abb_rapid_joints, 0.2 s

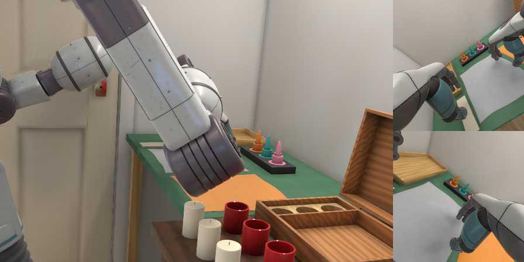R joints 29 32 -44 119 2 -95 68, 561 -134 854, -1 -1 -100, 93 -37 0, 57, tips 22 19 153, 30 96 155, 6 98 154. L joints 27 21 -22 116 29 -83 0, 612 95 930, 3 1 -100, -85 53 -2, 58, tips 22 -19 153, 30 -97 155, 6 -97 155. Torso joints 557. Base. Camera -432 -942 1198, 74 64 -22, 66 -74 8
T_ROB_R: MoveAbsJ [28.5,32.0,-44.3,118.6,1.8,-95.1,68.5], vmax, fine, tool0;
T_ROB_R: g_MoveTo 57.4;
T_ROB_R: Set_thumb [21.8,19.3,153.0];
T_ROB_R: Set_index [29.7,96.4,154.7];
T_ROB_R: Set_middle [5.6,97.8,154.3];
T_ROB_L: MoveAbsJ [26.7,21.1,-21.5,115.6,28.5,-83.1,0.2], vmax, fine, tool0;
T_ROB_L: g_MoveTo 57.8;
T_ROB_L: Set_thumb [21.7,-19.1,152.7];
T_ROB_L: Set_index [29.8,-97.3,154.6];
T_ROB_L: Set_middle [5.9,-97.4,154.7];
Set_torso [556.5];
Set_base [0.0,0.0,0.0];

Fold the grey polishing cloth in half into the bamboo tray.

T_ROB_R: MoveAbsJ [28.5,32.1,-44.2,118.6,1.9,-94.9,68.5], vmax, fine, tool0;
T_ROB_R: Set_thumb [20.9,18.9,153.0];
T_ROB_R: Set_index [29.7,97.3,154.7];
T_ROB_R: Set_middle [5.6,97.1,154.3];
T_ROB_L: MoveAbsJ [31.3,18.3,-24.6,108.6,31.3,-81.0,-4.9], vmax, fine, tool0;
T_ROB_L: g_MoveTo 58.0;
T_ROB_L: Set_thumb [21.8,-18.9,152.7];
T_ROB_L: Set_index [29.6,-97.1,154.2];
T_ROB_L: Set_middle [5.9,-96.9,154.3];
Set_base [-0.1,0.1,0.0];
